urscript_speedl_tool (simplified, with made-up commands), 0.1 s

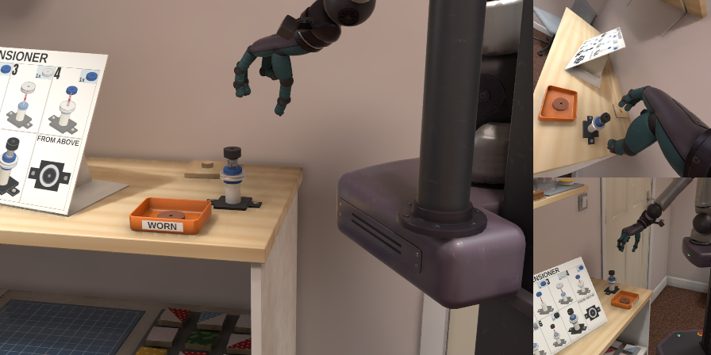R -9 253 1229, -18 96 22, -75 -28 60, 64, tips 15 7 124, 24 86 125, 6 86 125, -10 40 66, -22 39 60. Base. Camera 1266, 0 30 95, 100 0 0

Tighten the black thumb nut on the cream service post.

speedl(in_tool([0.002, -0.022, -0.023, 0.00, 0.00, 0.00]), a=5)
rq_move(84)
set_thumb([0.000, 0.000, 0.000])
set_index([0.000, 0.000, 0.000])
set_middle([0.000, 0.000, 0.000])
set_ring([0.000, 0.000, 0.000])
set_little([0.000, 0.000, 0.000])
set_base([0.000, 0.000, 0.00])
